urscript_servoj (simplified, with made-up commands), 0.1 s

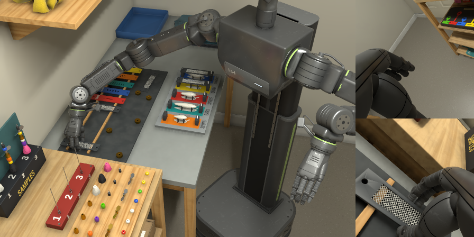R joints 49 50 -57 46 104 -47 -55, 595 -431 844, 1 2 -100, 86 51 2, 34, tips 12 15 105, 20 61 106, 5 61 105, -8 34 49, -18 33 44. L joints 118 104 -103 136 -110 77 -137, 381 389 1112, 0 0 -100, -99 -17 0, 81, tips 13 10 103, 18 -89 104, 3 -90 105, -11 -90 102, -24 -88 86. Torso joints 782. Base. Camera 1076 638 1963, -51 -54 -67, -71 71 -2
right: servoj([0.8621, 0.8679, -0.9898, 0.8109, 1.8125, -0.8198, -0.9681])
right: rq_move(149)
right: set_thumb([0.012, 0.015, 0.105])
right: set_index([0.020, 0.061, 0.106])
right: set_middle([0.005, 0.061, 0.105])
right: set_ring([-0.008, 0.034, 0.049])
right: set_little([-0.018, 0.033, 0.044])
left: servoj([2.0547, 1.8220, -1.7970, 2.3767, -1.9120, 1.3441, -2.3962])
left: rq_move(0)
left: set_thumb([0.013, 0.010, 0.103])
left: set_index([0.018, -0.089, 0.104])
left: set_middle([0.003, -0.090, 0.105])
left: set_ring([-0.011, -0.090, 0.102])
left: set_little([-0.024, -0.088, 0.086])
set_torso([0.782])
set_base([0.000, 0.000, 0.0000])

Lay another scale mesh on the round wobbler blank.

right: servoj([0.8720, 0.8989, -0.9957, 0.8646, 1.7967, -0.8282, -0.9222])
right: rq_move(195)
right: set_thumb([0.014, 0.029, 0.102])
right: set_index([0.019, 0.055, 0.104])
right: set_middle([0.005, 0.054, 0.103])
right: set_ring([-0.008, 0.035, 0.047])
right: set_little([-0.018, 0.034, 0.043])
set_base([0.000, 0.000, 0.0006])
